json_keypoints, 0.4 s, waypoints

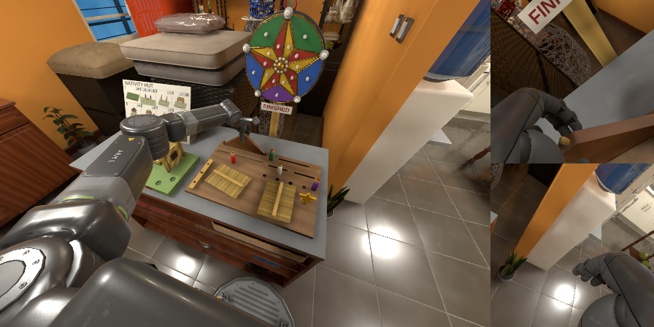R 383 -398 461, 0 0 -100, 98 -17 0, 96, tips 15 -12 123, 21 106 124, 4 106 125, -13 107 122, -28 104 102. L 691 259 97, 3 0 -100, -100 2 -3, 30, tips 15 -24 125, 24 -70 126, 6 -69 125, -10 -40 66, -22 -39 60. Base. Head 20 46. Camera 74 26 607, 64 24 -73, 34 -94 -1
{"right": {"points": [382.3, -397.5, 581.0, 325.5, -387.5, 460.9, 439.7, -407.6, 461.1], "thumb": [14.9, -12.0, 123.1], "index": [21.1, 105.6, 124.2], "middle": [3.9, 106.3, 125.3], "ring": [-12.5, 106.7, 121.6], "little": [-28.2, 104.4, 102.2]}, "left": {"points": [687.2, 259.4, 217.0, 665.6, 260.1, 96.4, 715.5, 258.9, 97.8], "thumb": [15.1, -24.3, 124.5], "index": [23.8, -69.5, 125.7], "middle": [5.9, -69.0, 125.0], "ring": [-9.6, -40.0, 65.6], "little": [-21.6, -38.9, 59.8]}, "base": [0.0, 0.0, 0.000], "head": [0.349, 0.804]}

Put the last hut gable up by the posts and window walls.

{"right": {"points": [382.5, -397.4, 580.8, 325.6, -387.3, 460.6, 439.9, -407.5, 460.9]}, "left": {"points": [687.4, 259.6, 216.8, 671.6, 260.1, 96.3, 709.7, 259.2, 97.3], "thumb": [15.1, -30.3, 124.5], "index": [23.8, -62.2, 125.8], "middle": [5.9, -64.1, 126.0], "ring": [-9.6, -39.9, 65.1], "little": [-21.0, -38.9, 59.3]}, "head": [0.348, 0.803]}
